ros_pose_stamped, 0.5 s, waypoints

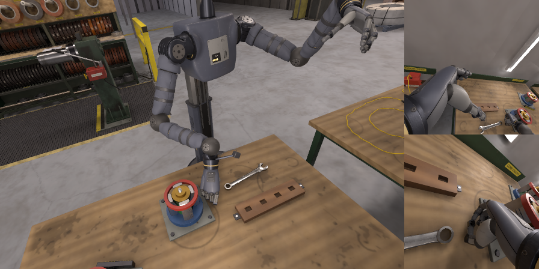R 504 -382 -2, 0 0 -100, 72 -69 0, 8, tips 18 31 107, 18 64 108, 6 44 75, -10 40 66, -22 39 60. L 616 96 516, -4 -80 -59, -100 7 -2, 96, tips 15 12 123, 21 -106 124, 4 -106 125, -13 -107 122, -28 -104 102. Camera 886 -656 722, -65 42 -63, 61 79 -10
right_pose: {position: {x: 0.5045, y: -0.3824, z: -0.0018}, orientation: {x: -0.920, y: -0.392, z: 0.000, w: 0.000}}
right_gripper: {position: 0.0076}
right_thumb: {thumb_x: 0.0176, thumb_y: 0.0313, thumb_z: 0.1067}
right_index: {index_x: 0.0176, index_y: 0.0642, index_z: 0.1080}
right_middle: {middle_x: 0.0063, middle_y: 0.0435, middle_z: 0.0746}
right_ring: {ring_x: -0.0097, ring_y: 0.0402, ring_z: 0.0657}
right_little: {little_x: -0.0216, little_y: 0.0389, little_z: 0.0595}
left_pose: {position: {x: 0.6160, y: 0.0963, z: 0.5156}, orientation: {x: 0.607, y: -0.655, z: 0.315, w: 0.322}}
left_gripper: {position: 0.0960}
left_thumb: {thumb_x: 0.0150, thumb_y: 0.0120, thumb_z: 0.1231}
left_index: {index_x: 0.0211, index_y: -0.1056, index_z: 0.1242}
left_middle: {middle_x: 0.0040, middle_y: -0.1062, middle_z: 0.1253}
left_ring: {ring_x: -0.0126, ring_y: -0.1069, ring_z: 0.1215}
left_little: {little_x: -0.0281, little_y: -0.1044, little_z: 0.1022}

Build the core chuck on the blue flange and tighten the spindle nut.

right_pose: {position: {x: 0.5046, y: -0.3825, z: 0.0076}, orientation: {x: -0.920, y: -0.392, z: 0.000, w: 0.000}}
right_gripper: {position: 0.0000}
right_thumb: {thumb_x: 0.0179, thumb_y: 0.0384, thumb_z: 0.1033}
right_index: {index_x: 0.0190, index_y: 0.0559, index_z: 0.1047}
right_middle: {middle_x: 0.0063, middle_y: 0.0436, middle_z: 0.0685}
right_ring: {ring_x: -0.0097, ring_y: 0.0401, ring_z: 0.0600}
right_little: {little_x: -0.0206, little_y: 0.0396, little_z: 0.0548}
left_pose: {position: {x: 0.6160, y: 0.0961, z: 0.5157}, orientation: {x: 0.607, y: -0.655, z: 0.315, w: 0.322}}
